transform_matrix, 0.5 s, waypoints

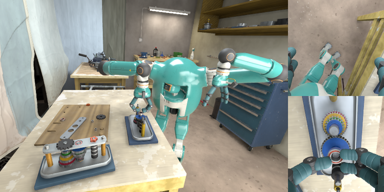R 455 -142 120, 1 1 -100, -48 88 0, 11, tips 0 -15 129, 12 14 131, -12 13 130. L 358 231 218, 0 0 -100, 69 -73 0, 126, tips 0 75 145, 12 -74 147, -12 -74 147. Base. Camera 1170 75 503, -90 -26 -36, -30 95 7
right matrix: -0.876 -0.481 0.014 0.455 -0.481 0.877 0.006 -0.142 -0.015 -0.001 -1.000 0.120; gripper: 0.011; thumb: 0.000 -0.015 0.129; index: 0.012 0.014 0.131; middle: -0.012 0.013 0.130
left matrix: 0.727 0.686 0.000 0.358 0.686 -0.727 0.005 0.231 0.003 -0.003 -1.000 0.218; gripper: 0.126; thumb: 0.000 0.075 0.145; index: 0.012 -0.074 0.147; middle: -0.012 -0.074 0.147
base: 0.000 0.000 0.000

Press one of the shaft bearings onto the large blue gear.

right matrix: -0.876 -0.481 0.014 0.455 -0.481 0.877 0.006 -0.142 -0.015 -0.001 -1.000 0.115; gripper: 0.010; thumb: 0.000 -0.014 0.129; index: 0.012 0.013 0.131
